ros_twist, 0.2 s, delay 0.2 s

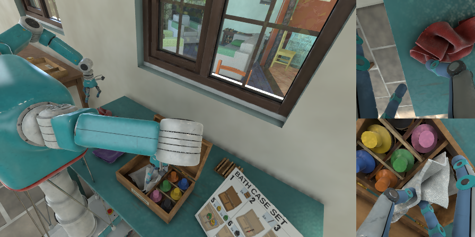R 293 -400 136, 1 1 -100, 0 100 1, 5, tips 0 -8 123, 73 0 123, 0 11 125, -73 0 123. L 446 327 154, 0 1 -100, 58 -82 -1, 45, tips 0 29 123, 95 0 110, 0 -29 123, -96 0 108. Base. Camera -80 -699 811, 67 42 -61, 59 -80 10

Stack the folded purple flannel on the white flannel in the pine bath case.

right_twist: {linear: {x: 0.000, y: 0.020, z: -0.004}, angular: {x: -0.12, y: 0.01, z: 0.00}}
right_gripper: {position: 0.000}
right_thumb: {thumb_x: 0.000, thumb_y: 0.000, thumb_z: 0.000}
right_index: {index_x: 0.000, index_y: 0.000, index_z: 0.000}
right_middle: {middle_x: 0.000, middle_y: 0.000, middle_z: 0.000}
right_ring: {ring_x: 0.000, ring_y: 0.000, ring_z: 0.000}
left_twist: {linear: {x: 0.000, y: 0.000, z: 0.000}, angular: {x: 0.00, y: 0.00, z: 0.00}}
left_gripper: {position: 0.045}
left_thumb: {thumb_x: 0.000, thumb_y: 0.000, thumb_z: 0.000}
left_index: {index_x: 0.000, index_y: 0.000, index_z: 0.000}
left_middle: {middle_x: 0.000, middle_y: 0.000, middle_z: 0.000}
left_ring: {ring_x: 0.000, ring_y: 0.000, ring_z: 0.000}
cmd_vel: {linear: {x: 0.000, y: 0.000}, angular: {z: 0.00}}
